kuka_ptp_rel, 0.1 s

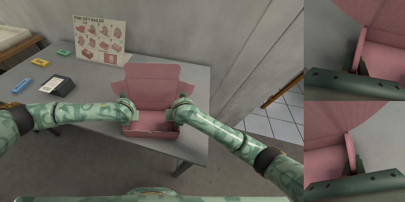R joints 36 25 -56 109 54 -114 96, 461 -120 812, 40 -5 -91, -2 -100 4, 10. L joints 67 30 -94 106 65 -98 112, 464 123 804, 39 10 -91, -1 -99 -11, 17. Torso joints 328. Base. Head 0 52. Camera 144 0 1357, 62 0 -79, 0 -100 0

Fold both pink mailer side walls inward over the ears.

R: PTP_REL {A1 0.03, A2 -0.01, A3 0.00, A4 -0.08, A5 0.00, A6 0.07, A7 -0.06}
R: GRIP(0.0)
L: PTP_REL {A1 -0.21, A2 -0.16, A3 -0.04, A4 -0.40, A5 -0.30, A6 0.31, A7 -0.18}
L: GRIP(12.0)
